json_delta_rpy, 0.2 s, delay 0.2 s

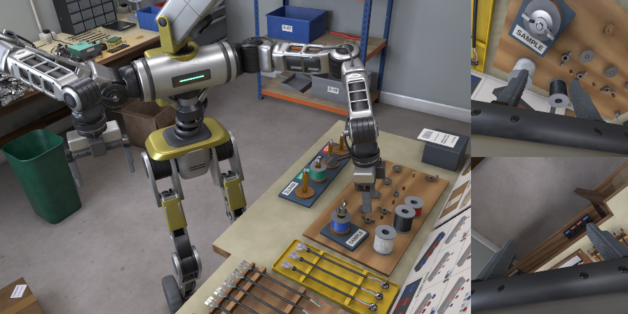R 352 -305 291, 0 0 -100, 0 100 0, 110. L 559 313 123, 12 13 -98, -71 71 0, 64. Base. Camera 1229 -304 868, -77 29 -56, 39 92 -7

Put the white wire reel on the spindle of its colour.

{"left": {"position": {"x": 23.4, "y": -1.1, "z": -10.1}, "rotation": {"roll": 0.1, "pitch": 0.1, "yaw": -1.0}}}
